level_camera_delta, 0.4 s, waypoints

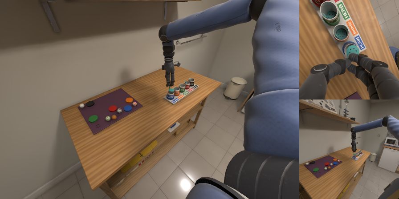R 149 484 762, 10 99 -9, 15 -10 -98, 0, tips 0 -6 176, 15 8 178, -15 6 177. Base. Head -24 40. Camera 626, 0 64 76, 100 0 0

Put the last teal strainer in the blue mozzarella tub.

R499514502500500500500t500508496i500492496m500496498 B500500500
